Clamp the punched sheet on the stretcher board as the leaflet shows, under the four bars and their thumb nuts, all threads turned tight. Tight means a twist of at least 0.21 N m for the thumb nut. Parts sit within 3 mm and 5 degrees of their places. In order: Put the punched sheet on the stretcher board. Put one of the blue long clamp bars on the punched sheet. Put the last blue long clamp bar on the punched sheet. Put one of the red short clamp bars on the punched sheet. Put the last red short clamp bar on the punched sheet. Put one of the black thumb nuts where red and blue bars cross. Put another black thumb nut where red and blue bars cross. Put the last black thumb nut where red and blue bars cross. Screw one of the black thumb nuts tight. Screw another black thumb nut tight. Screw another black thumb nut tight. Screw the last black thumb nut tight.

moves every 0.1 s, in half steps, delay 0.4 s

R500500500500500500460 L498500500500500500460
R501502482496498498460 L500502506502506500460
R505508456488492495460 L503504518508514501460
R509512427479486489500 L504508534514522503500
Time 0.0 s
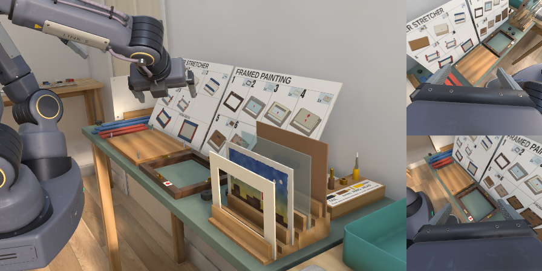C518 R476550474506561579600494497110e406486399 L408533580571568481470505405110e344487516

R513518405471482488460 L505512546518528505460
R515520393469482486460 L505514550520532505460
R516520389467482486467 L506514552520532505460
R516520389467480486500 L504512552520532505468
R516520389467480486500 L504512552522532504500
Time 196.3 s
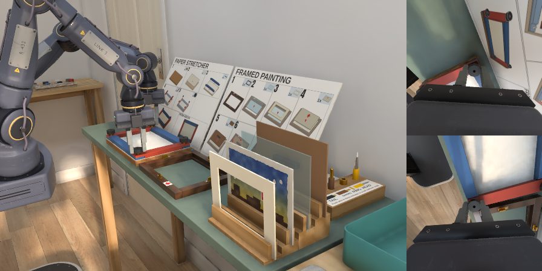C518 R444603527500600500594500535027e396487504 L446603601500600500600500501028e373519618

R498486500 L498486500
R498472498500500498515 L496472500500500498516
R498452496502500494500 L494448502502500494500
R499434490503500488500 L488432507501500488500
R502424478507500481500 L477424516503500480500
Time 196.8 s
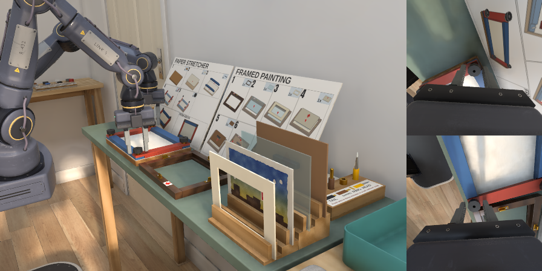C518 R444603527499600500594501533040e395487503 L446603601500600500600500501039e373519618

R504426468510500473500 L466426528504500472500
R503436460512500471500 L458434533506500468500
R505442460510500471500 L456442533504500470500
R506450464508500475500 L464452529502500474500
R502462474507500479500 L473464522503500480500
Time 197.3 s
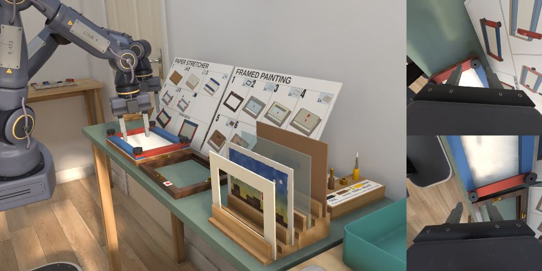C518 R445588524510599504594489533055e383485484 L443588604511599501599489501055e360507620

R501478484 L485480513
hold
hold
hold
hold
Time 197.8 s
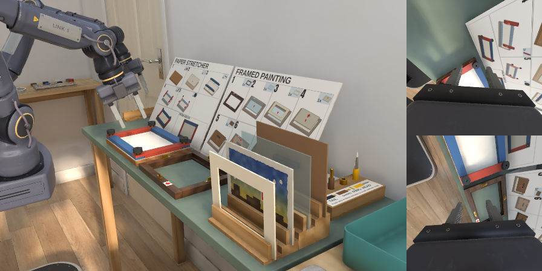C518 R446575515532594512589466531055e373492459 L434576611534594505594466500055e341496623

hold
R496500500
L498498500
hold
hold
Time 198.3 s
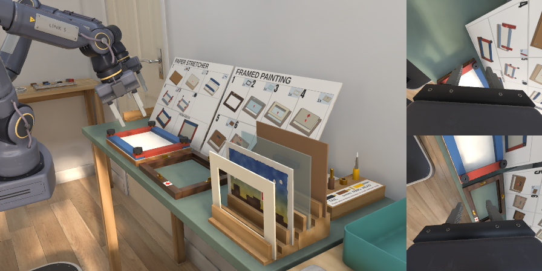C518 R447575515532594512589466531055e373492459 L434575611534594505594466500055e341497623

hold
hold
hold
hold
hold
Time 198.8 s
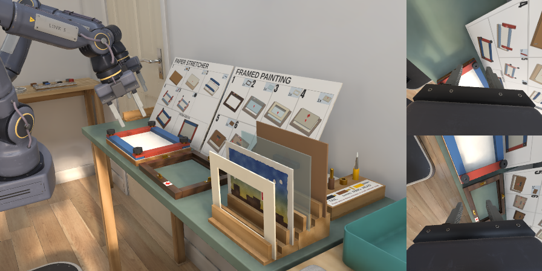C518 R446575515531594512589466531055e373492459 L434575611534594505594466500055e341497623

done
